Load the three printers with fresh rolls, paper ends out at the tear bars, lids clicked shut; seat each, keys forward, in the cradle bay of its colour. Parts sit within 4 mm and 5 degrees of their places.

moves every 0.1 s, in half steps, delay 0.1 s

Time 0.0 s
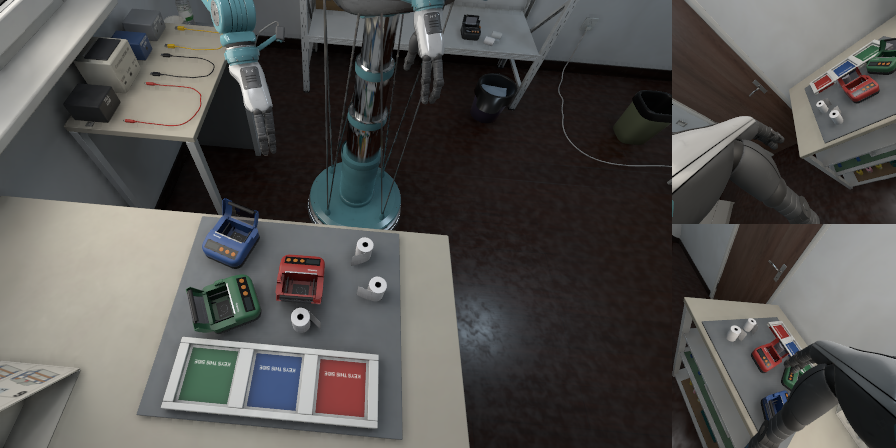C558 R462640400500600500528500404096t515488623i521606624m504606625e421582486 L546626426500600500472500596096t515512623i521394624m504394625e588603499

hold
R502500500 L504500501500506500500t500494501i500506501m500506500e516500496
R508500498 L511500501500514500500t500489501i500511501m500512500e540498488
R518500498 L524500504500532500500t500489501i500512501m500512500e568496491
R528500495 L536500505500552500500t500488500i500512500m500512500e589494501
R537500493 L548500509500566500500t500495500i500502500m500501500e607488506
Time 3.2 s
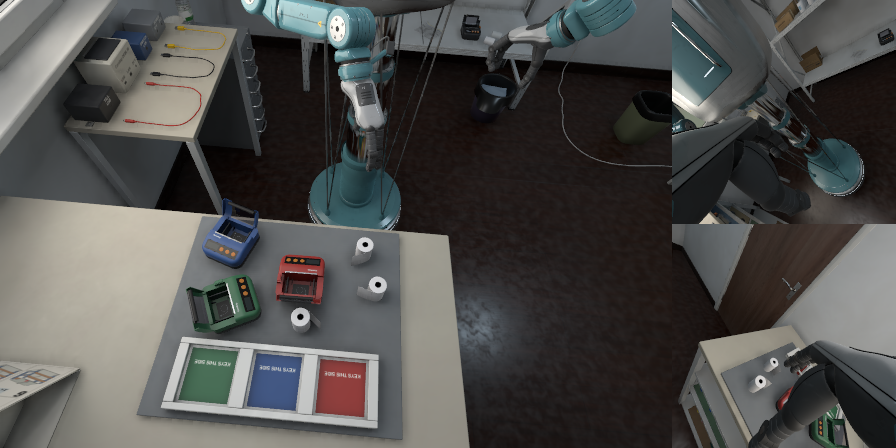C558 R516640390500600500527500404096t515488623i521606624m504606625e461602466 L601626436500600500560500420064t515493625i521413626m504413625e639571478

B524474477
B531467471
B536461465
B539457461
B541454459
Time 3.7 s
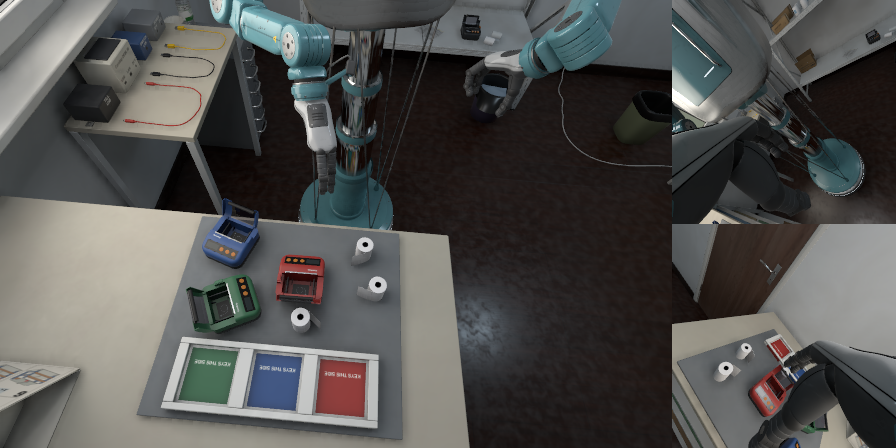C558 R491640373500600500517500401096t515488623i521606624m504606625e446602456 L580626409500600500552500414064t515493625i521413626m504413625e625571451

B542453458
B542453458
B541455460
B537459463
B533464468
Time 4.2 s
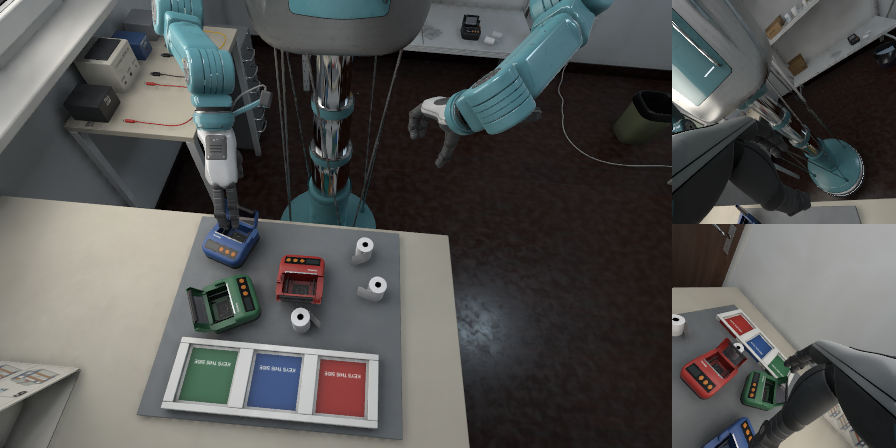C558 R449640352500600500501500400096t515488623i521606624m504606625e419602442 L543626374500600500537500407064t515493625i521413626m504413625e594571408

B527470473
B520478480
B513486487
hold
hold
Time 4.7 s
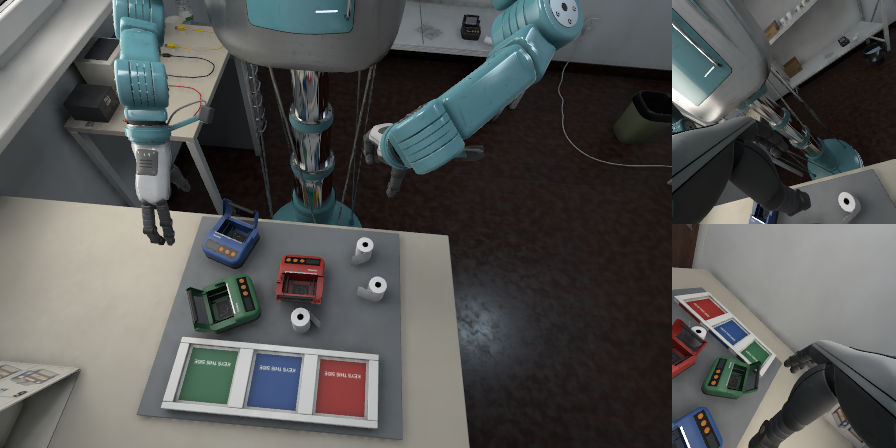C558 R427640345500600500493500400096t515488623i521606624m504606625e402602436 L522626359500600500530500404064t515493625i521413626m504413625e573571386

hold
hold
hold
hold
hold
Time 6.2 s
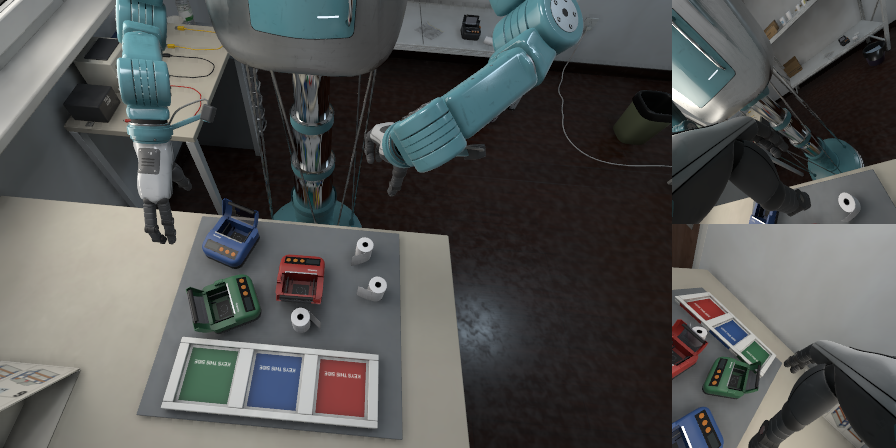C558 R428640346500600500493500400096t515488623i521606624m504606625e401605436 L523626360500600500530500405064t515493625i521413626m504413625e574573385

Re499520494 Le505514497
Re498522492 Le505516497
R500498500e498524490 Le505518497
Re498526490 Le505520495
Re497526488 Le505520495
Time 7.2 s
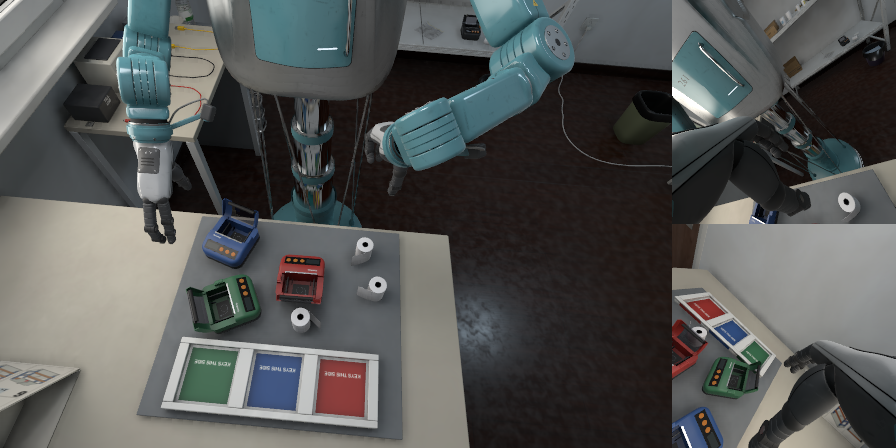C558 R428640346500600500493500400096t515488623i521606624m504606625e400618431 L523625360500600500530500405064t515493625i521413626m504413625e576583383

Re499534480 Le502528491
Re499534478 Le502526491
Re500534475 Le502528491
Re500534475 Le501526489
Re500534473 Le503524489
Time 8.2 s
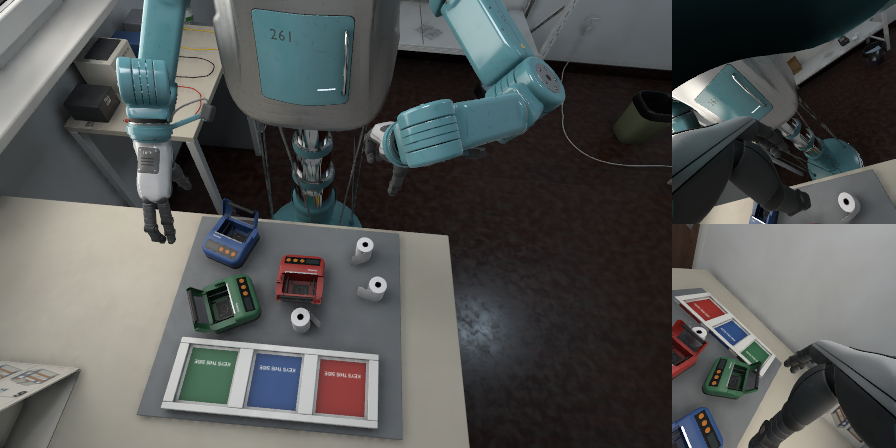C558 R428640346500600500493500400096t515488623i521606624m504606625e400636418 L523625360500600500530500405064t515493625i521413626m504413625e578596377

Re502528468 Le505514488
Re496524466 Le503514489
R500498500e483516465 Le503514489
R501498498e462502462 Le503512489
R501498498e433482463 Le503512489
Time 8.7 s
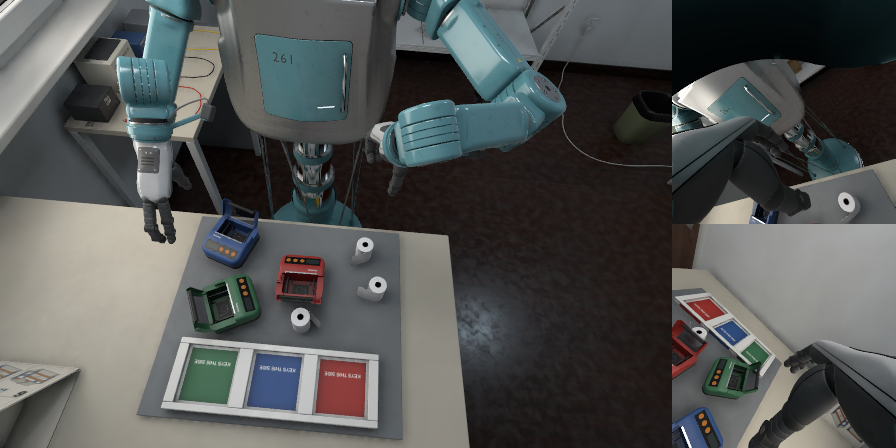C558 R428639345500600500493500400096t515488623i521606624m504606625e398643409 L523625360500600500530500405064t515493625i521413626m504413625e579599374

R500500500e428474466 L500500500e503512489
R499502502e441480471 Le501512489
Re458486471 Le501512489
R500500500e462484472 Le501512489
Re467484473 Le501512489
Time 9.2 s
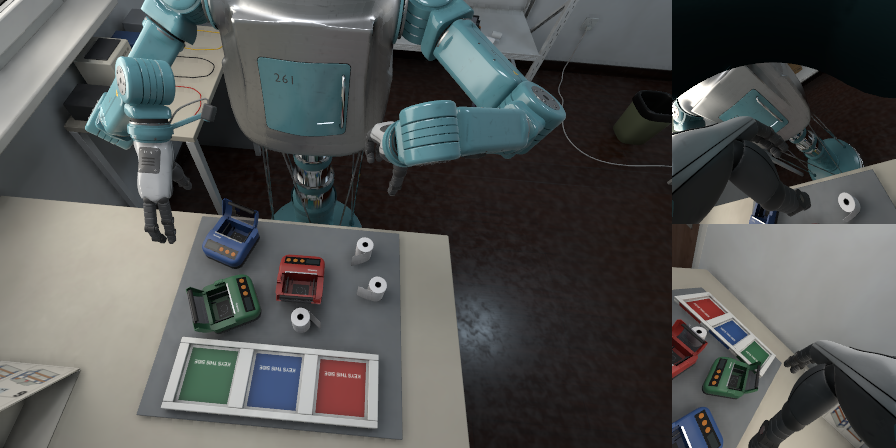C558 R428640346500600500493500400096t515488623i521606624m504606625e384638400 L523625360500600500530500405064t515493625i521413626m504413625e580602371

Re471486474 Le501512489
Re475490475 Le501512489
Re480490476 Le502512491
Re482492478 Le502510491
Re485494479 Le500510492
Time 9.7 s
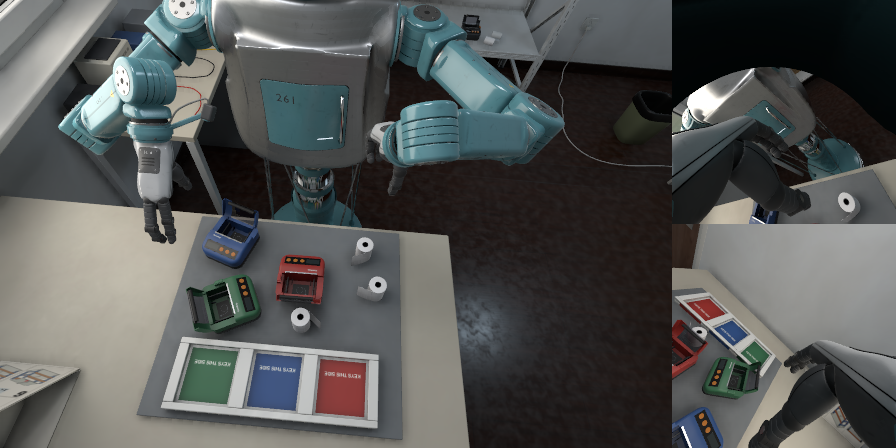C558 R428640345500600500493500400096t515488623i521606624m504606625e376635393 L523625360500600500530500405064t515493625i521413626m504413625e580606369

R498502500e487496481 L500502500e500512492
Re489496482 Le500510492
Re492496485 Le500508494
Re493496489 Le499506496
Re494496491 Le499504496
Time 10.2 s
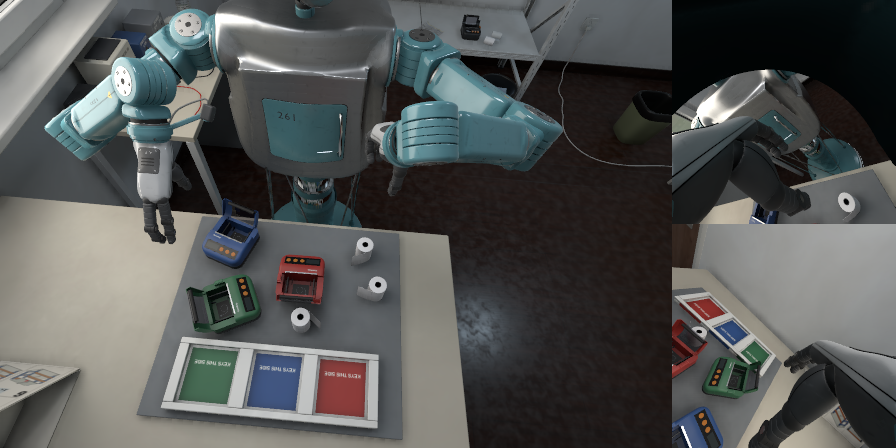C558 R428640345500600500493500400096t515488623i521606624m504606625e373634388 L523625359500600500530500405064t515493625i521413626m504413625e580608367

Re494496491 Le499504496
Re496498493 Le500504498
Re497498495 Le500504498
Re497498495 L500502500e500504498
R500502500
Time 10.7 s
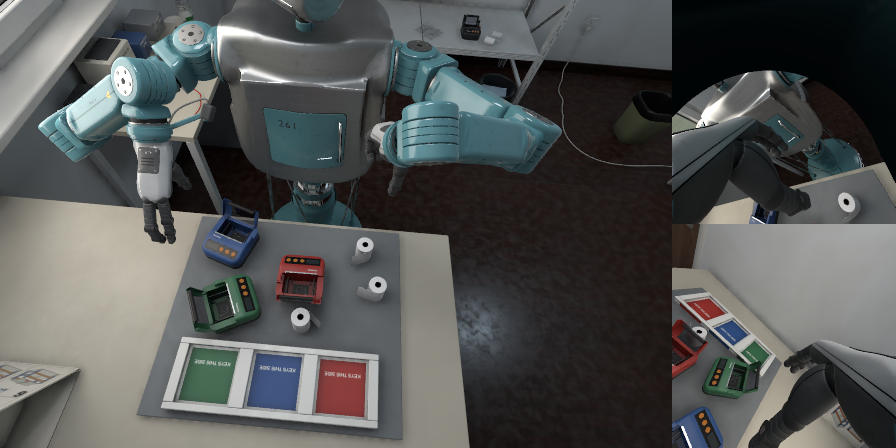C558 R428640346500600500493500400096t515488623i521606624m504606625e372633386 L523625360500600500530500405064t515493625i521413626m504413625e580609366

Re499500496 Le500502498
L500502500
hold
hold
hold
hold
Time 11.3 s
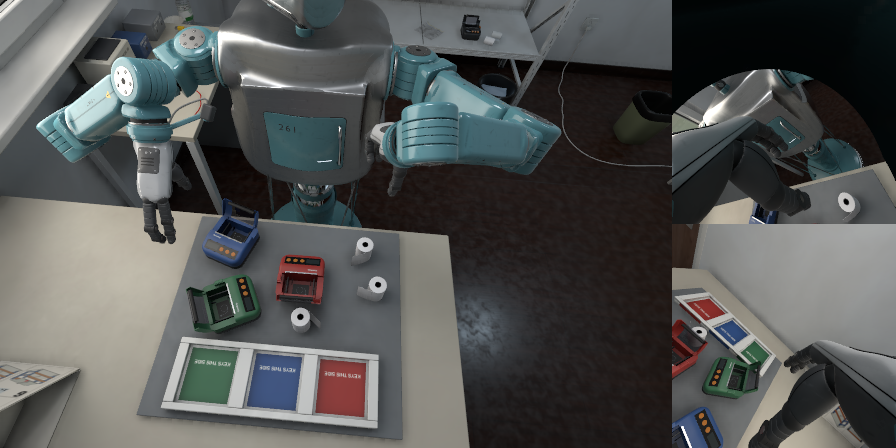C558 R428640346500600500493500400096t515488623i521606624m504606625e371632386 L523626360500600500530500405064t515493625i521413626m504413625e580609366

Rm500497500
Ri498500500m500480498 L500500500
Ri496500500m500453483
Ri495500500m502444459
Rm502461454
Ri498500500m502485467
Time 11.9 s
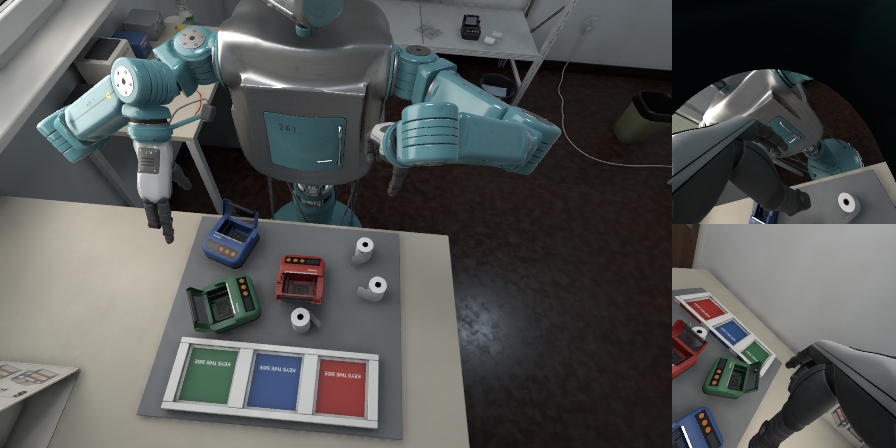C558 R428640346500600500493500400075t515488623i517605624m505551597e371632386 L523626360500600500530500405064t515493625i521413626m504413625e580609366

hold
hold
R507504496505498497500t500501500i499499500 L500512500
R517508492510494491500t500506501i499493501e501494498 L500528500
R533514482520492481500t500509501i500490501e501488496 L500552498
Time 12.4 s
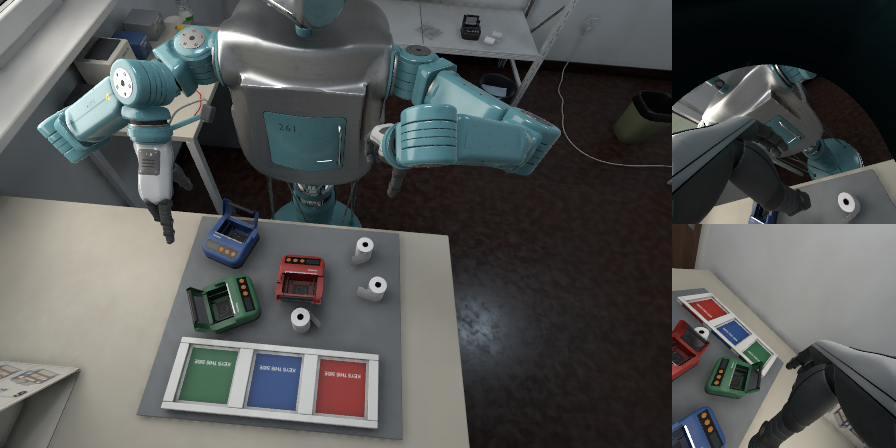C558 R429640345502600503494503400070t515489623i515604624m506544575e372633385 L523627360500600500530500405064t515493625i521413626m504413625e580610366

R549520473528490472500t500508501i500492501e504486493 L499574496500502500500
R569528464536490462500t500505501i500495501e520494481 L499596496
R586536456540492455500t500514501i500487501m500500497e539514468 L499610496
R599542451543498450500t500503500i500497500m500500499e556538459 L497618497
R603546450543504450500t500508501i500492501m500500498 L497620497500502500500
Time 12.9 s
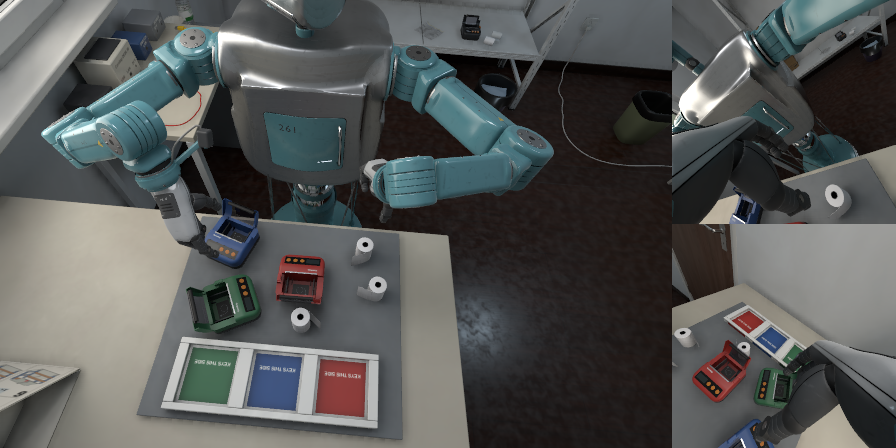C558 R447647338530589533508533406048t515503625i515588626m506544573e376632381 L522651359500600500529500404064t515493625i521413626m504413625e584621366

R598546453539510451500t500495499i500507499m500500501 L498616499
R589542459536516456500 L498606499e504544507
R572534468532518461500e551556489 L498590499
R556528478525518469500 L500572498498502500500
R537522485517516477500 L500550500
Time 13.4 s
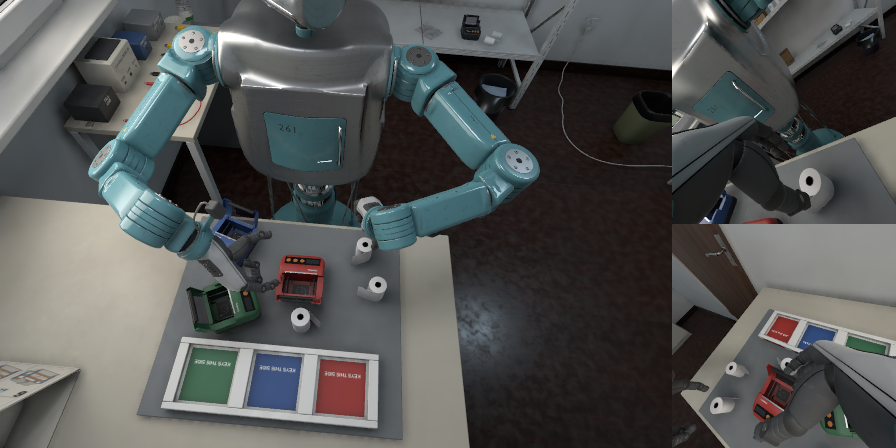C558 R471656328565555553516558420054t515500624i515594625m506544574e392645373 L522679358500600500528500404064t515493625i521413626m504413625e585634368

R522512490512514483500 L500532500
R513506495508510490500 L500518500
R507504496505504495500 L500510500
R504502499501502498500
hold
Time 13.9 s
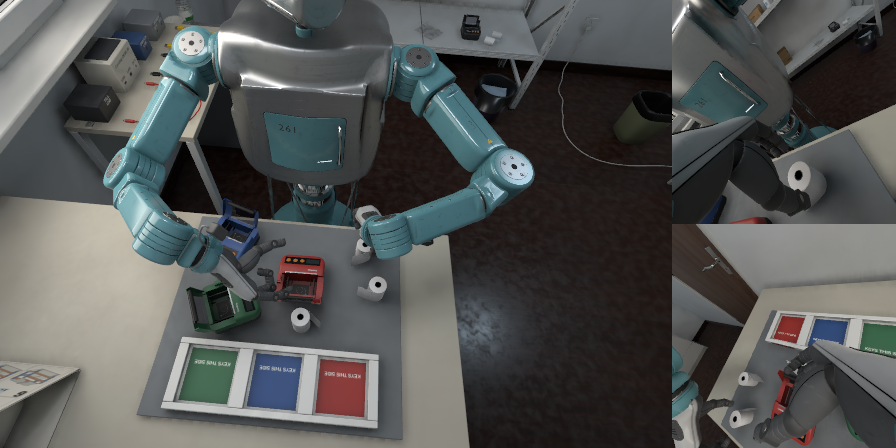C558 R477658326575542552516563424055t515500624i515594625m506544574e396651374 L522685358500600500527500404064t515493625i521413626m504413625e585638368

R498500500
hold
L500502500t500499500i500501500m500503500
L500516500t500496500i500504500m500505500
L498530499502500500500m500505500
L498540499i500504500m500505500
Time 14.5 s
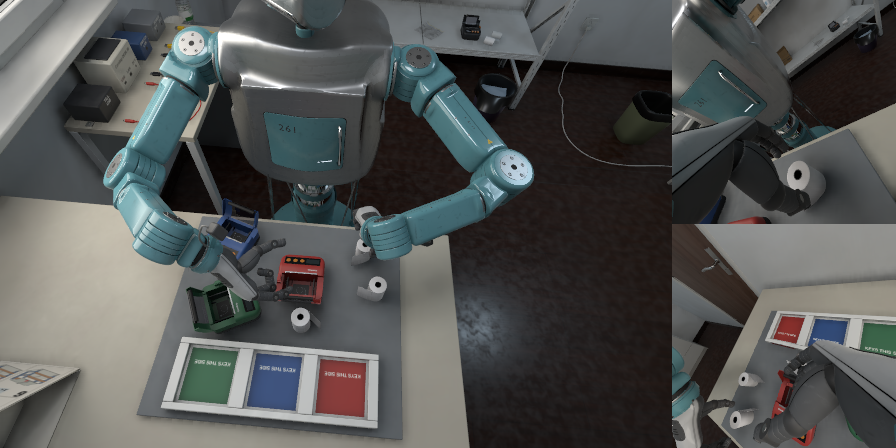C558 R477658326575542551516563424055t515500624i515594625m506544574e396651374 L522687358500600500527500404062t515492625i521415626m504416625e585639368

L500542500t500497500i500504500m500505500
L500532500t500497500i500504500m500505500
L500522500t500496500i500505500m500505500
L500510500t500496500i500505500m500505500
Lt500496500i500506500m500505500
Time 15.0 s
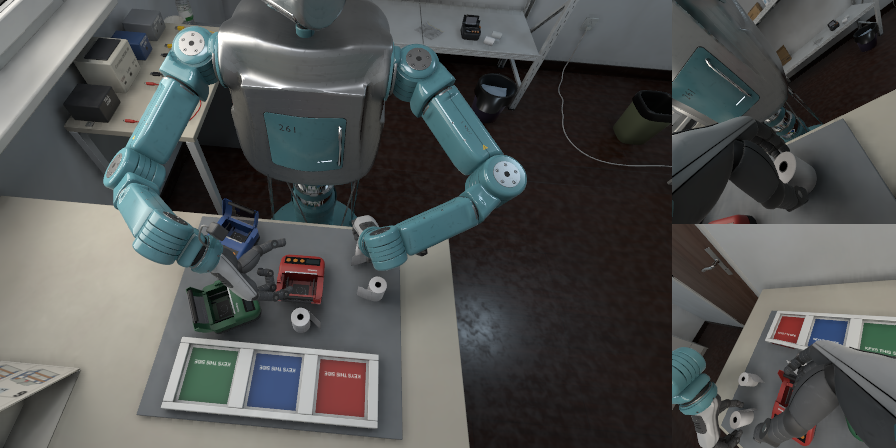C558 R477658326575542551516563424055t515500624i515594625m506544574e396651374 L522696358500600501527500404049t515487625i521421626m504423625e584643369

Lt500496500i500506500m500505500
Lt500496500i500507500m500505500
Lt500495500i500507500m500505500
Lt500499500i500502500m500502500
Lt500494499i500504499m500501499
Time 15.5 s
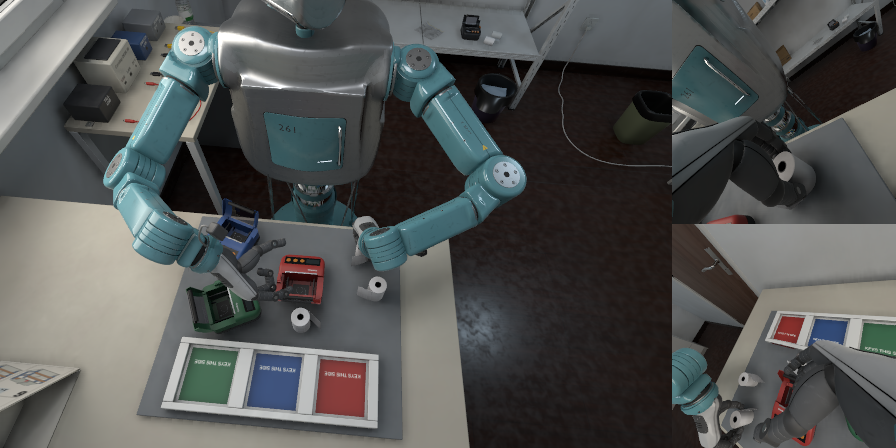C558 R477658326575542551516563424055t515500624i515594625m506544574e396651374 L522696358500600500527500404037t515482625i521430626m504430626e584644369

L500494500t500488498i500506498m500502499
L500484500t501485497i500509498m500504499
L496466499m500504499
L490452494496498501500t501485497i499510497m500506498e498472492
L471438483484492502500i499511497e495462487
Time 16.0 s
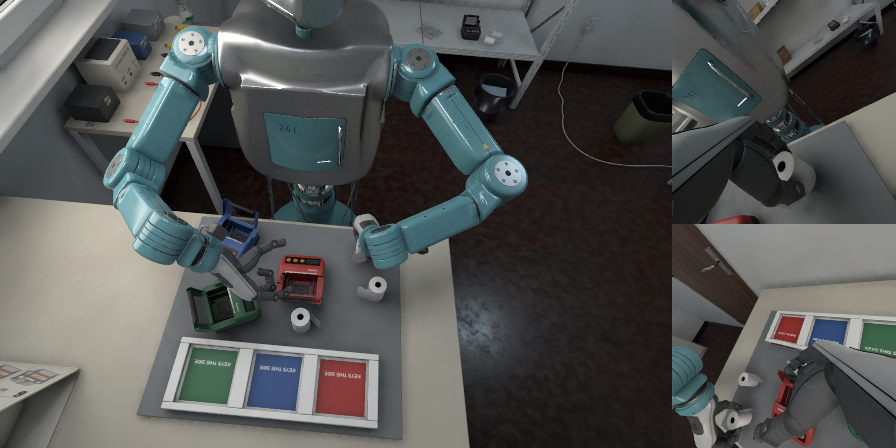C558 R477658326575542551516563424055t515500624i515594625m506544574e396651374 L521692358500600500527500404035t515480624i522430626m504430626e584642369

L450432471469484501500
L429430462453474501500
L415432455441468504500
L410438452435466504500
L412446454437466503500
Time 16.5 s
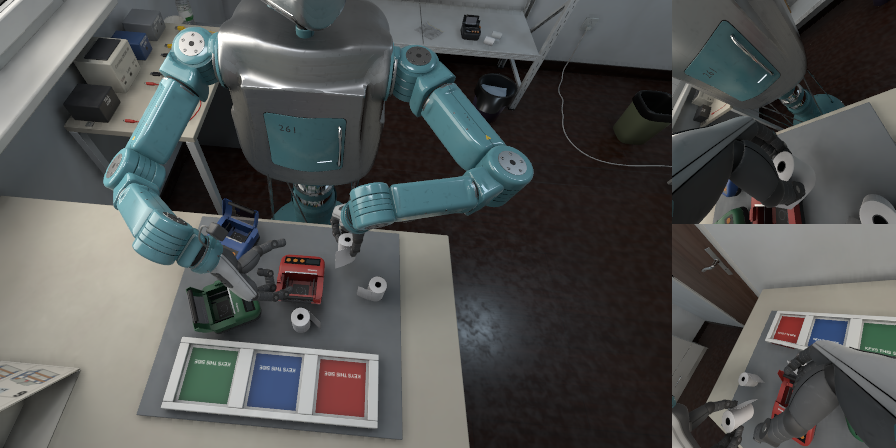C558 R477658326575542551516563424055t515500624i515594625m506544574e396651374 L507675348502595468544470415035t515481624i521431625m504431625e579631364

L425456463443470504500
L441468471451476504500
L462480479462482503500e467474490
L476488487472486503500
L486494493482490502500
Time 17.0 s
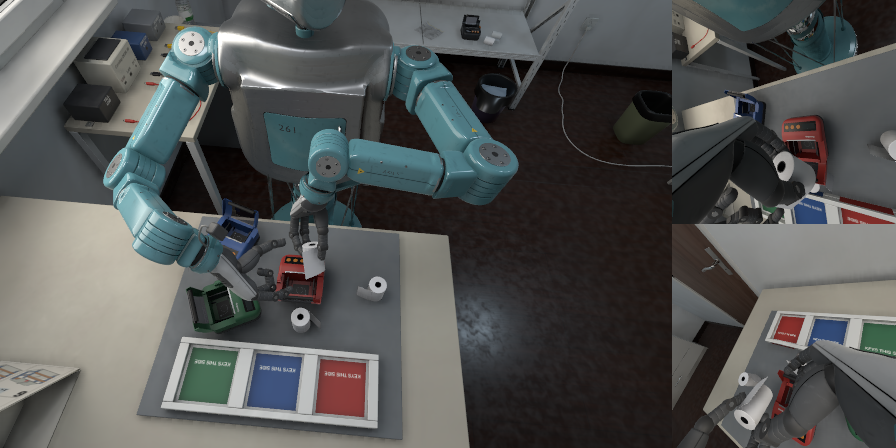C558 R477658326575542551516563424055t515500624i515594625m506544574e396651374 L490663338513570429562439451035t515481624i521431625m504431625e566621358

L493498498490496500500
hold
L500500500
hold
hold
R512508507501500498500t500506500i500494500
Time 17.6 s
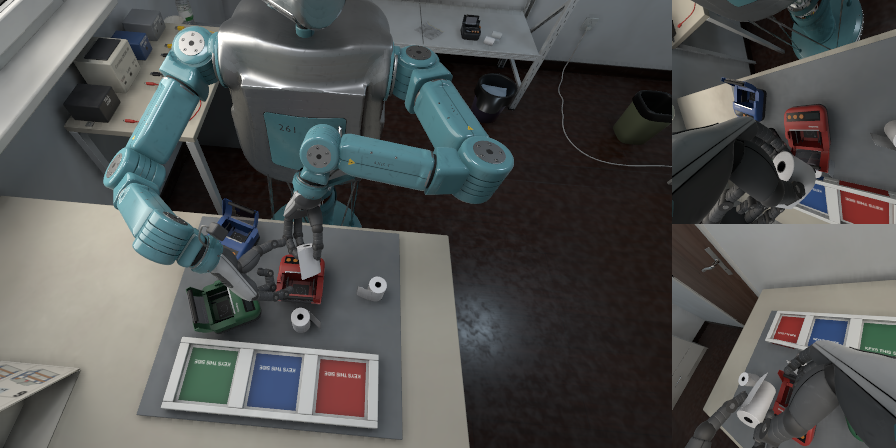C558 R477658326575542551516563424055t515500624i515594625m506544574e396651374 L488662337516563424564435460035t515481624i521431625m504431625e564620357

R526514514
R532516519501500498500t500506500i500494500
R529516517t500506500i500494500
R524512515500500498500t500505500i500494500
R517508510t500505500i500494500
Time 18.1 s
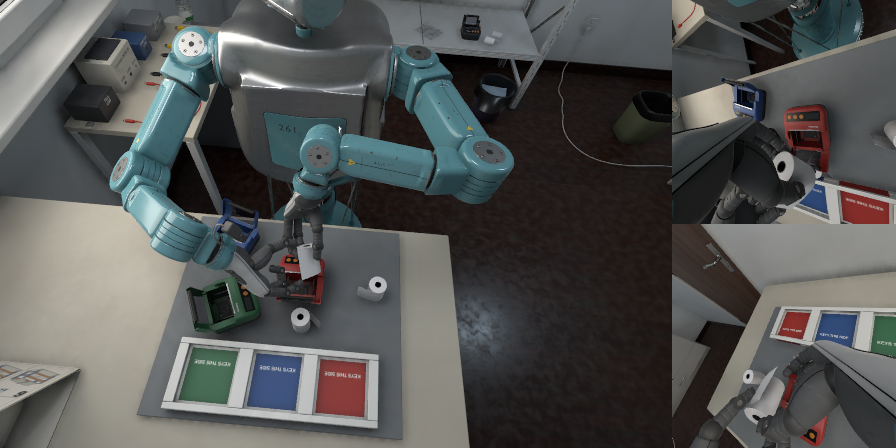C558 R482661329576541551517564425044t515506624i515587625m506544574e397654375 L488662337516563424564435460035t515481624i521431625m504431625e564620357

R508504506t500505500i500494500
Rt500504500i500495500
Rt500504500i500500501
Rt500502500i500496500
Rt500507500i501491499m500500498
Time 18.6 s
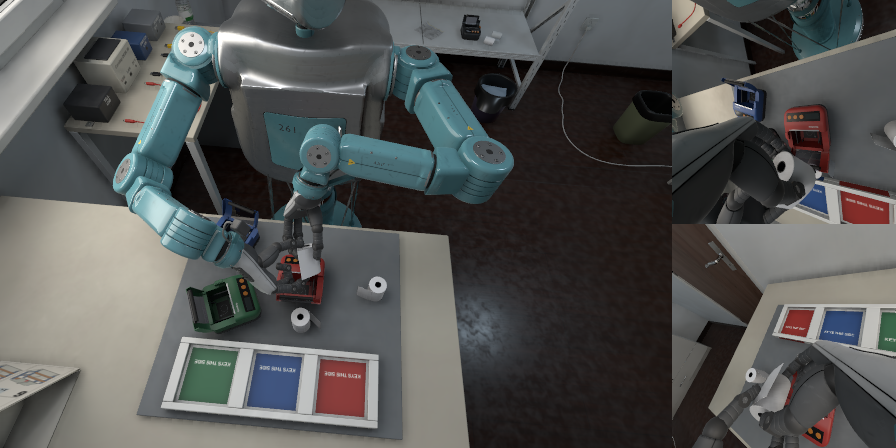C558 R485662331576540551517563425036t515512624i515581625m506544574e398655375 L488662337516563424564435459035t515481624i521431625m504431625e564620357

Rt500511499i501485498m500500497
Rt500512499m500500497
Rt501514498i501486498m500500497
Rm500500497 Lt502489498i499508498m500504499
Rm500500497 Lt501496500i500503500m500501500
Rm500500497 L500498500t500501500i500499500m500499500
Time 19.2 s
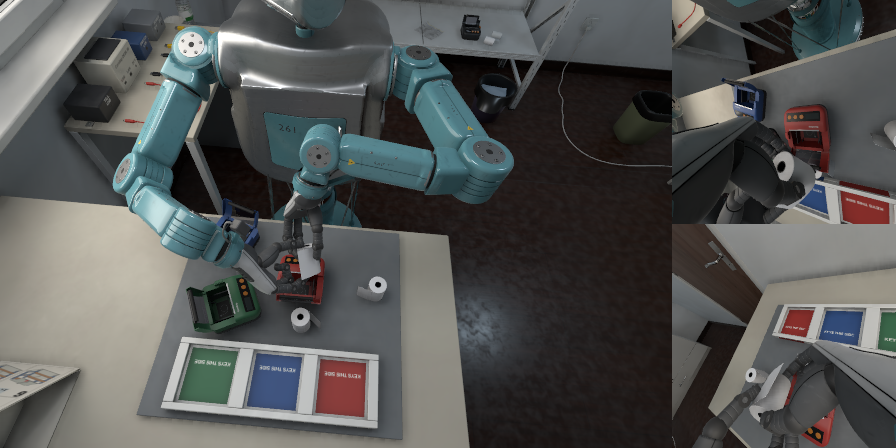C558 R485662331576540551517563425034t515513624i515580625m506544569e398655375 L488662337516563424564435459035t515481624i521431625m504431625e564620357

L500498502t500501500i500499500m500499500
Rt500513499m500500497 L499498502t500502500i500498500m500498500
L499496504t500502500i500498500m500498500
R495500497m500500497 L498492509t500505500i500493500m500493500
R490496494 L498488515t500509500i500488500m500488500
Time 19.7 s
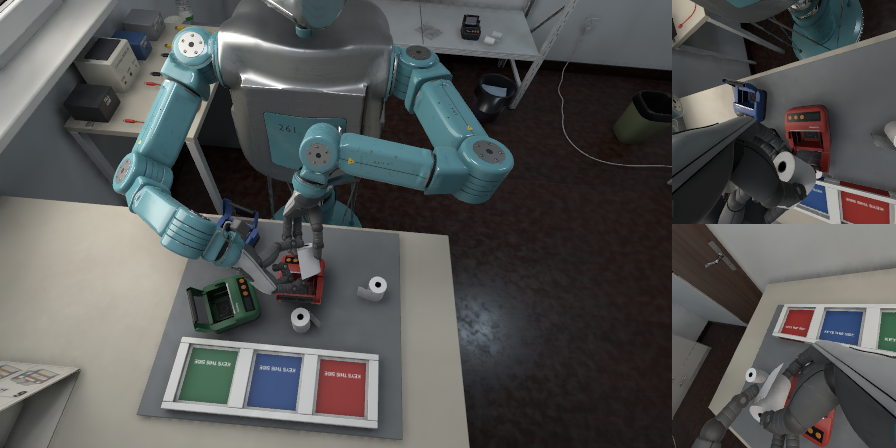C558 R485662331576540551517563425034t515512624i515579625m506544565e398655375 L488662337516563424564435460040t515483625i521428626m504428625e563620357

R487494491498498500500 L499484523500498500500t500510500i500488500m500487500
R485496489492490500500 L514486532501492504500t500506500
R487502491482480502500 L533494533504484509500
R495508495472468505500 L550514512509464518500
R502510500467460506500 L560532491513446528500
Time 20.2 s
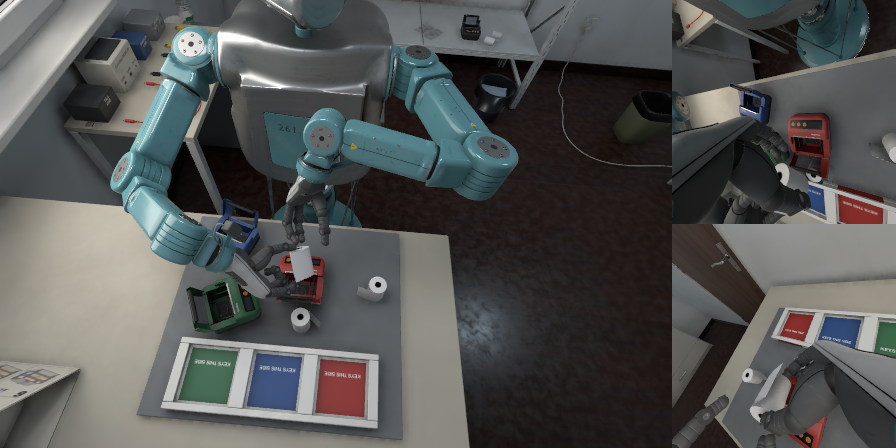C558 R481662329572544554523558422034t515512624i515579625m506544563e398654375 L491659344518564426569438463064t515493625i521414626m504414625e566618358

R504512501462456505500 L561540479515438533500
R505512503460454506500 L556540476515436535500
R505512505460454506500 L554540476515434535500
R505512505460456506500 L551538475515434533500
R505514505460456506500 L551536475515434533500e558528541
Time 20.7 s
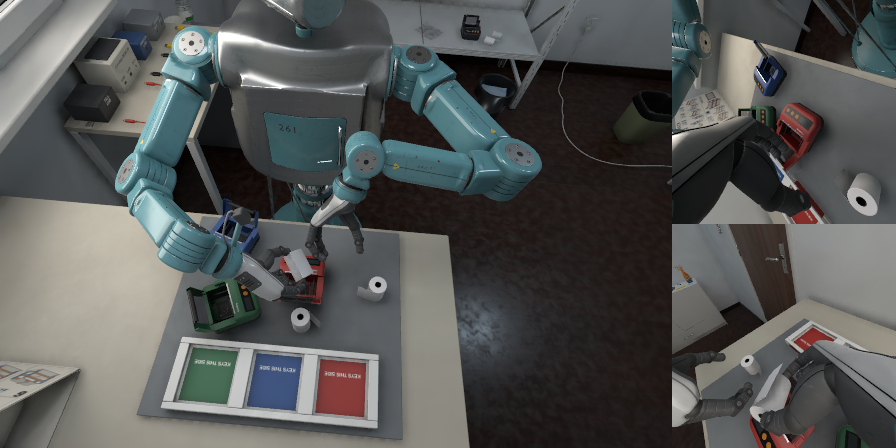C558 R481666329546567558552533421034t515512624i515579625m506544563e402652372 L506669340532580450594465503064t515493625i521414626m504414625e584629366

R506514507460454506500 L550536475515434535500
R506514507462454505500 L548534478513436536500
R506514509462454505500 L546532478513436534500
R506514509460456506500 L544530479515436533500
R504516509460456506500 L541528482515436533500
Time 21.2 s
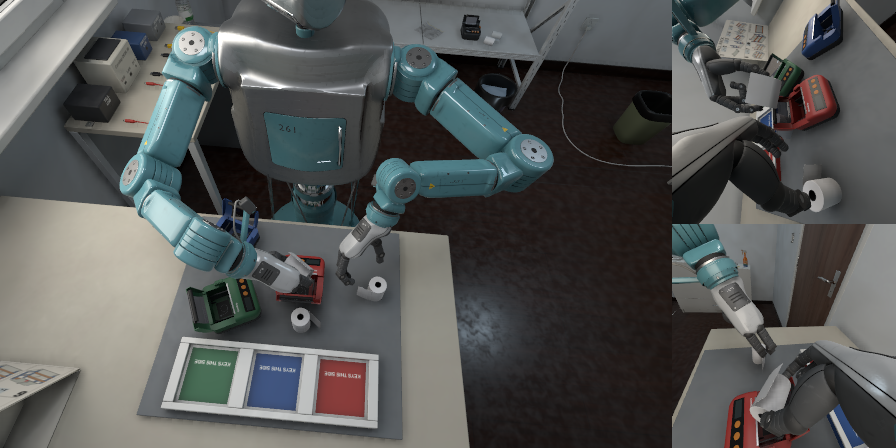C558 R482671330520588544581511442034t515512624i515579625m506544563e405651371 L519679335525595479583490555064t515493625i521414626m504414625e597637378

R504516509460454506500 L533524485514442530500
R504518509462456505500 L526518487511450526500
R504518507464458505500 L518512491507462521500
R502520508468462504500 L513508495505474513500
R501522506474472504500e493502504 L506504499504484507500
